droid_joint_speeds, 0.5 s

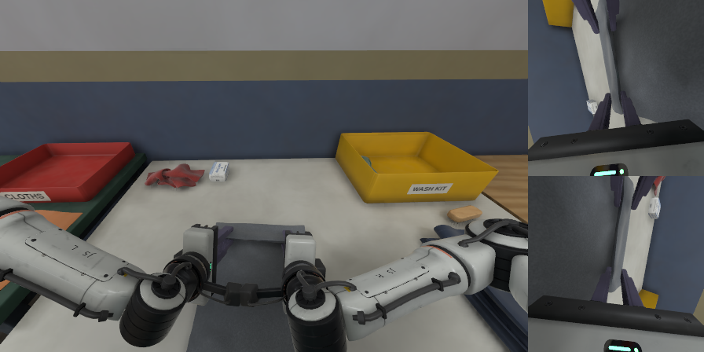R joints 71 24 -100 131 10 -104 15, 464 -58 34, 84 1 -54, 54 -5 84, 23. L joints 96 34 -125 136 11 -79 27, 479 93 33, 83 -17 -53, -53 5 -84, 23. Torso joints 285. Base. Head 0 35. Camera 158 0 450, 81 0 -58, 0 -100 0

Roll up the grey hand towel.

[-0.01, -0.03, 0.06, 0.08, 0.10, -0.10, -0.01, 0.78, 0.04, 0.02, 0.04, 0.10, 0.14, -0.04, -0.03, 0.78, 0.000, 0.000, 0.000, 0.000, 0.00, 0.00]
